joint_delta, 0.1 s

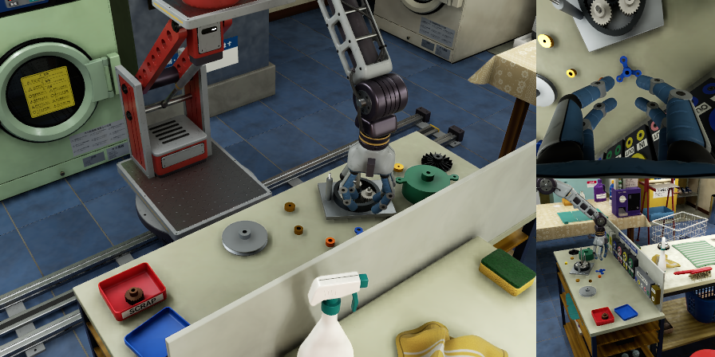R joints 4 74 61 0 46 -49, 887 -53 117, -1 0 -100, 72 70 0, 29, tips 18 -23 147, 18 23 146, -18 22 147, -18 -22 147. Torso joints 565. Base. Camera 1548 -766 911, -65 45 -61, 57 82 0

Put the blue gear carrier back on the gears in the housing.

R503571417501506356501i500500500m500500500r500500500
